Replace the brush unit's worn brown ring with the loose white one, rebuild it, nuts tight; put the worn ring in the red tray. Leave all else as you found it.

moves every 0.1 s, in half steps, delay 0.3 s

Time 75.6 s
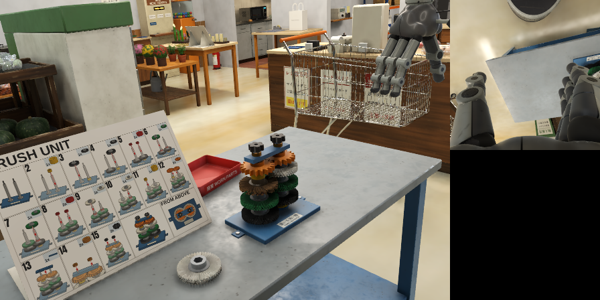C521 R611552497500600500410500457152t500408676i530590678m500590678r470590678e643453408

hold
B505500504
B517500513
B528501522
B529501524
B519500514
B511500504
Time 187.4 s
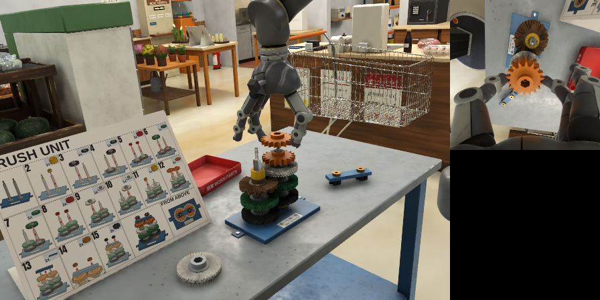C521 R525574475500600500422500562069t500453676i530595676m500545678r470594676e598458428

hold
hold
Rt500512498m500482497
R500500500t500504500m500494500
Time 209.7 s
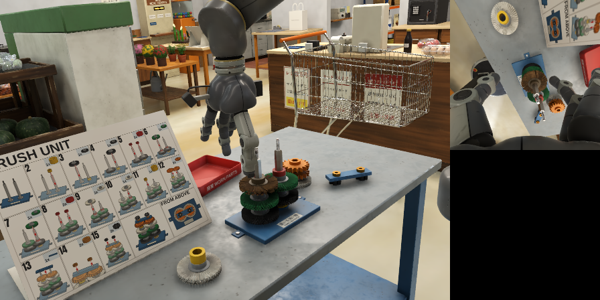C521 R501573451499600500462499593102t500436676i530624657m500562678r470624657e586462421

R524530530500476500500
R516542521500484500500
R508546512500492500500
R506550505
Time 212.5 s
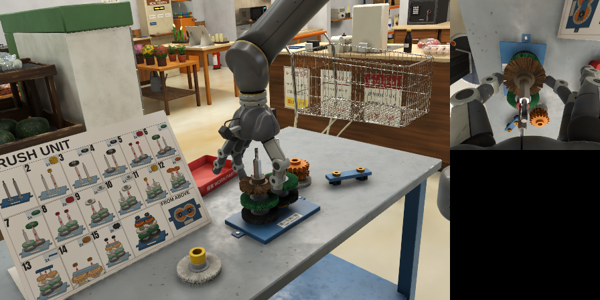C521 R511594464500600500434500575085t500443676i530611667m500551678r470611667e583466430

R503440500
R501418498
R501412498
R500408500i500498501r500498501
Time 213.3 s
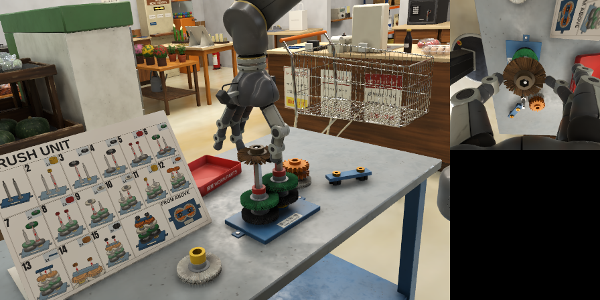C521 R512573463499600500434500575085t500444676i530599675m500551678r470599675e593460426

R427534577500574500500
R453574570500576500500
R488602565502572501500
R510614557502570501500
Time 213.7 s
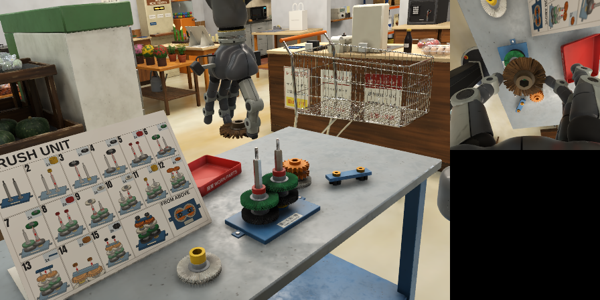C521 R503562470500600500452500588085t500443676i530597676m500551678r470597676e584465429

R517616552500568503500
R515618551503564503500
R513616547503558503500
R510608532502542501500
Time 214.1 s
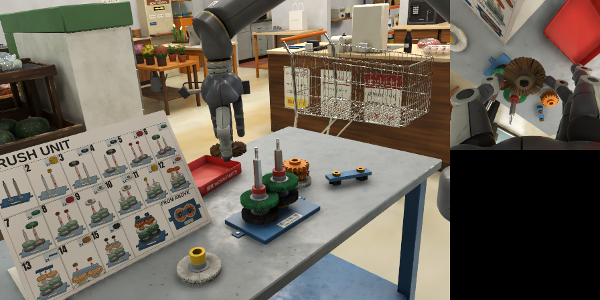C521 R496582486501600499512501599085t500443676i530597676m500551678r470597676e570477434

R508596519502524501500
R505570509503510503500
R502544504
R502520501
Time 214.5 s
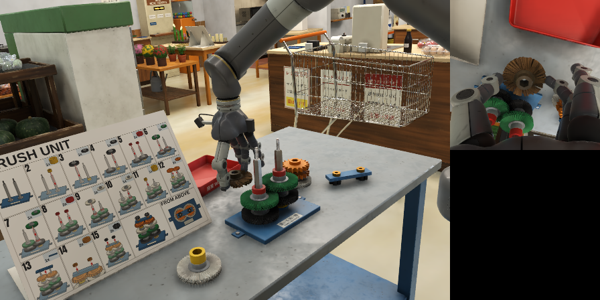C521 R498606495501600499551500586085t500443676i530597676m500551678r470597676e562488439

R500506500
hold
hold
Rt500507500m500487499
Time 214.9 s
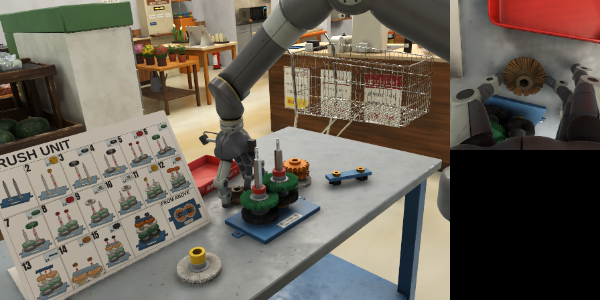C521 R499617497500600500555500583085t500443676i530597676m500551678r470597676e559493441

Rt500502500m500495500
Rt500499500m500501500
Rt500498500m500502500
Rt500497500m500503500
Rt500496500m500504500
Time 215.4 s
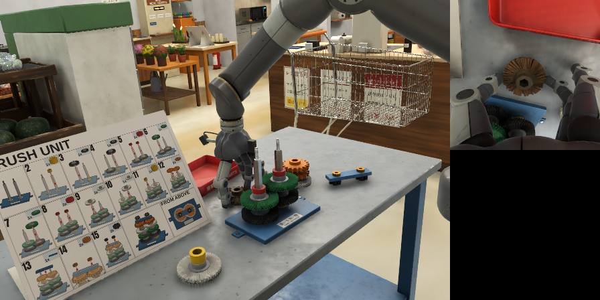C521 R499617497500600500555500583085t500443676i530597676m500551678r470597676e559492441

Rt500487500i500513492m500514500r500513492
Rt500485500i500517490m500515500r500516490
Ri500516490r500516490
Rt500496500i500515489r500515489
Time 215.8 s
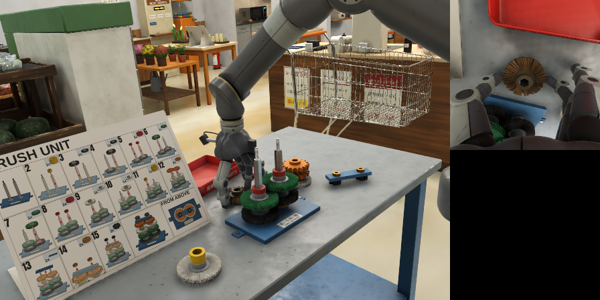C521 R499617497500600500555500583091t500440676i530597676m500555678r470597676e559492441

Ri500511491r500512491
Ri500509493r500509493
Rt500501499i500505496r500505496
Rr500502498
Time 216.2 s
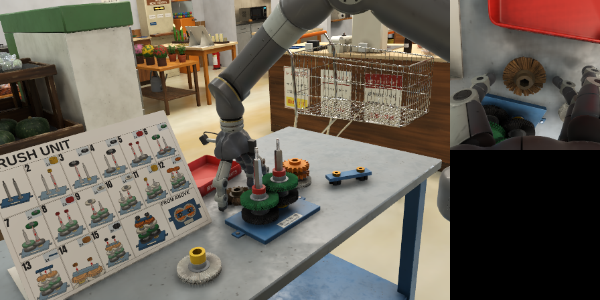C521 R499617497500600500555500583119t500427676i530615665m500569678r470615665e559492441

R500496500
R500472500
R500442500500498500500
R500416497500490500500
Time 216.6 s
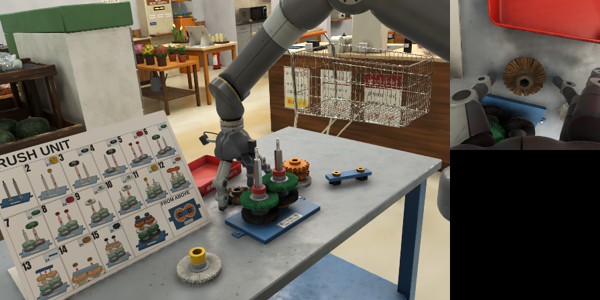C521 R499617497500600500555500583118t500428676i530625657m500569678r470624658e559492441

R499402494498476499500
R498392490498458499500
R496384486500442500500
R495382483500434500500
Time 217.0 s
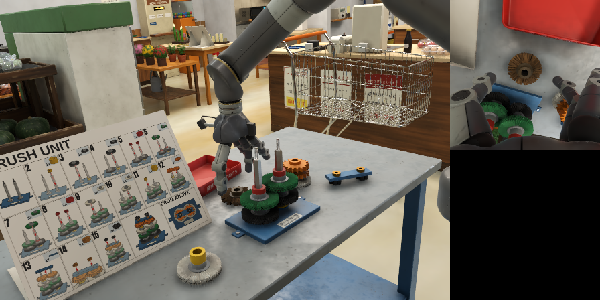C521 R499606496499600501552500585118t500428676i530624657m500569678r470624657e562487439

R495382483500432497500
R495384483500432497500
R492386478498430499500
R487394459498424499500
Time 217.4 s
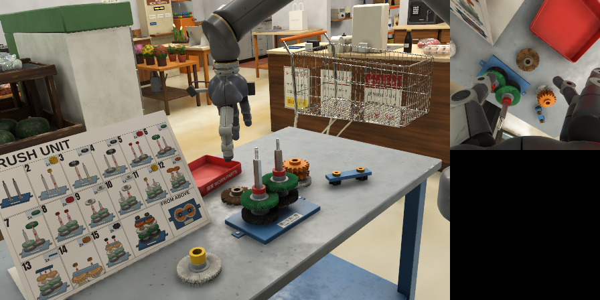C521 R498578493499600501509499600118t500428676i530624657m500569678r470624657e572476437

R481410438500418497500
R473438413500418497500
R468470397500422497500
R466498390498426499500
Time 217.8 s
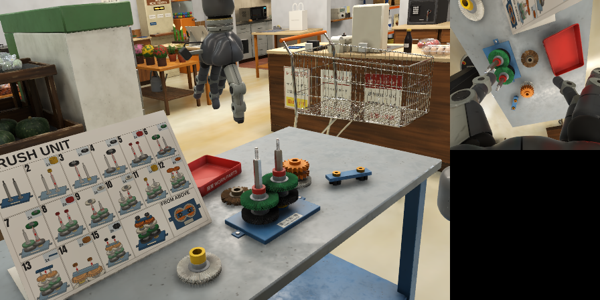C521 R496554486499600501454499589118t500428676i530624657m500569678r470624657e579470436

R466520390498428499500
R470542398500428500500
R472560405500428500500
R474576414498430499500
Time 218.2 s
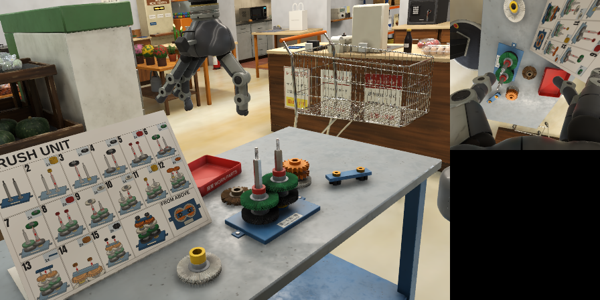C521 R489549463500600500412499547118t500428676i530624657m500569678r470624657e581467430

R478586425500432500500e472516487
R480592430499434502500
R480592430499436502500
R479592431499434502500
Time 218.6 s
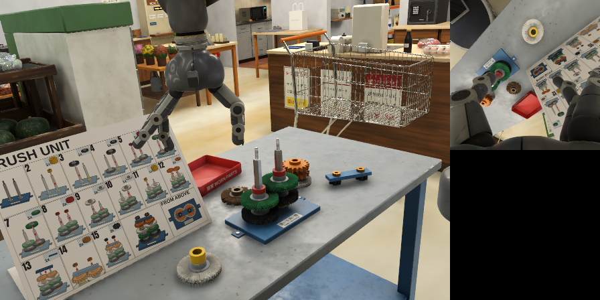C521 R484561445500600500400500501118t500428676i530624657m500569678r470624657e578469427

R479592434499436502500
R485586449500452500500
R491580467502468501500
R495558483500484503500
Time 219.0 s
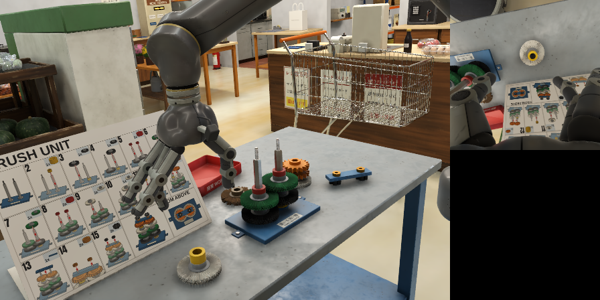C521 R478584428501600500416500446118t500428676i530624657m500569678r470624657e570475425

R499534494
R500514500499500502500
hold
R502500501
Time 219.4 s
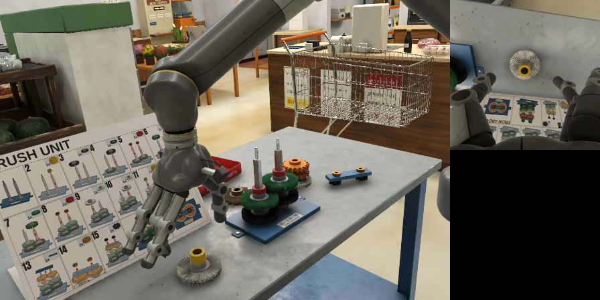C521 R476599421500600501430501429118t500428676i530624657m500569678r470624657e563482425

hold
R500502500t500504500m500496500
R500524500t500505500m500495500
R500550500m500495500
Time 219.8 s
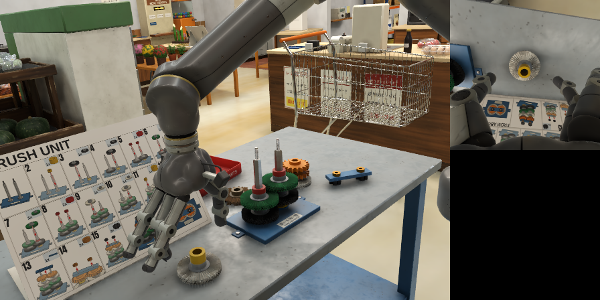C521 R477601421500600500430500429118t500428676i530624657m500569678r470624657e562482426

R500564500t500503500m500495500
R500562500t500502500
R500548500t500502500m500498500
R502530501t500499500m500498500
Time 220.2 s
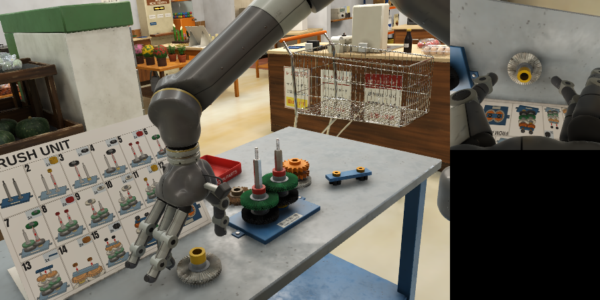C521 R477606421500600500429500429110t500432676i530624657m500565678r470624657e560485426

R503514500t500503501i500499501m500493501r500498502
Rt500503500i500500499m500499500r500501500
R500500500t500503500m500501500
Ri500502498
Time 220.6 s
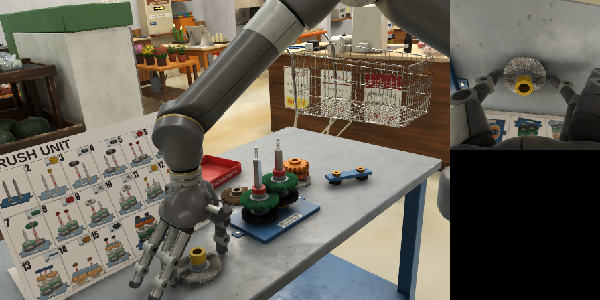C521 R477617421500600500429500429106t500433676i530624657m500562678r470624657e556490426

Ri500505496
Ri500505496m500502500
Rt500508500i500503497m500491500
Rt500512500m500488500r500501499
